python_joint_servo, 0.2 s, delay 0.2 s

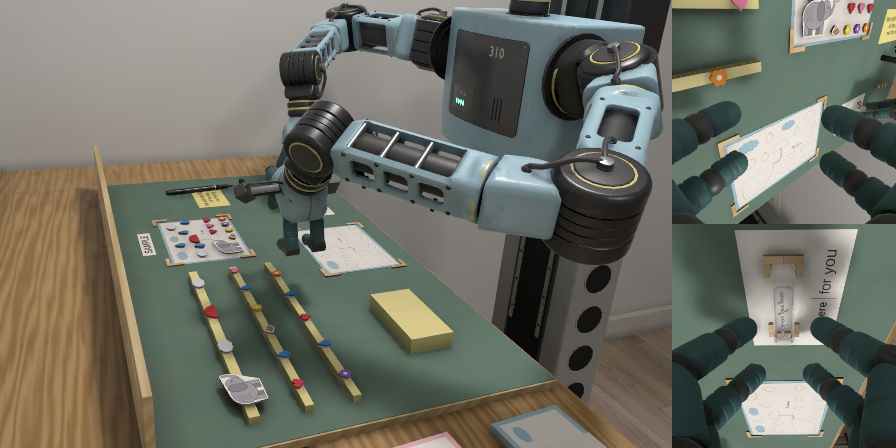R joints 98 80 -109 136 -89 69 54, 337 -210 58, 0 26 -97, -100 0 0, 34, tips 19 -25 131, 19 25 131, -19 22 131, -19 -21 131. L joints 64 47 -68 102 -77 66 -44, 461 52 99, -6 -66 -75, 2 -75 66, 45, tips 19 29 113, 19 -33 118, -19 -32 117, -19 32 117. Torso joints 635. Base. Camera 737 875 451, -36 -85 -37, -93 37 5
right.servo_j([1.703, 1.391, -1.907, 2.370, -1.549, 1.197, 0.941])
right.gripper.move(0.034)
right.move_thumb(0.019, -0.025, 0.131)
right.move_index(0.019, 0.025, 0.131)
right.move_middle(-0.019, 0.022, 0.131)
right.move_ring(-0.019, -0.021, 0.131)
left.servo_j([1.118, 0.815, -1.190, 1.787, -1.343, 1.156, -0.765])
left.gripper.move(0.045)
left.move_thumb(0.019, 0.029, 0.113)
left.move_index(0.019, -0.033, 0.118)
left.move_middle(-0.019, -0.032, 0.117)
left.move_ring(-0.019, 0.032, 0.117)
torso.move(0.635)
base.move(0.000, 0.000, 0.000)

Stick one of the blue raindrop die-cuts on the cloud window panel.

right.servo_j([1.804, 1.562, -1.780, 2.350, -1.365, 1.404, 0.769])
right.gripper.move(0.028)
right.move_thumb(0.019, -0.023, 0.132)
right.move_index(0.019, 0.022, 0.131)
right.move_ring(-0.019, -0.022, 0.131)
left.servo_j([1.376, 0.525, -1.409, 1.506, -1.605, 1.541, -0.604])
left.gripper.move(0.019)
left.move_thumb(0.019, 0.017, 0.109)
left.move_index(0.019, -0.017, 0.110)
left.move_middle(-0.019, -0.017, 0.109)
left.move_ring(-0.019, 0.017, 0.109)
